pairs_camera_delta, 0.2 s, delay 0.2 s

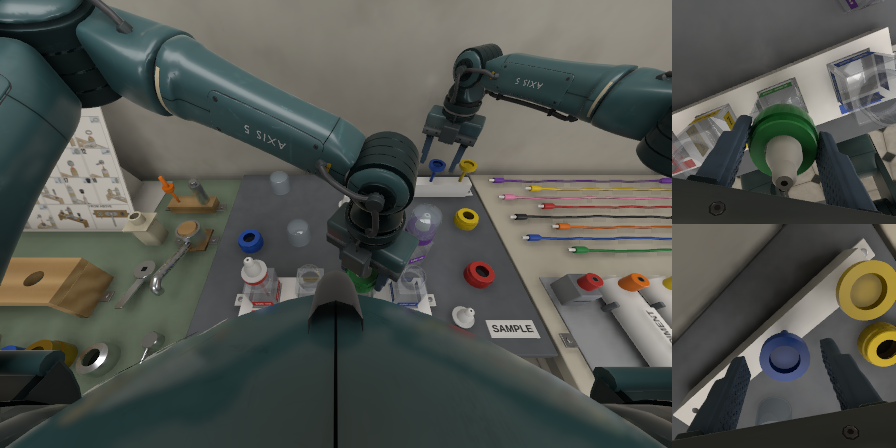R 254 -154 594, 0 62 79, 87 39 -31, 60. L 45 80 393, 0 61 79, 82 46 -35, 54. Base. Head 0 52. Camera 480, 0 -62 -79

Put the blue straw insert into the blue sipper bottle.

R: grip=-29 | L: position x=+0 y=+0 z=+0 rotation rx=+0.0 ry=-0.1 rz=+0.0 grip=+12 | base forward=+0 left=+0 turn_left=+0.0 | head pan=-0.1 tilt=-0.1
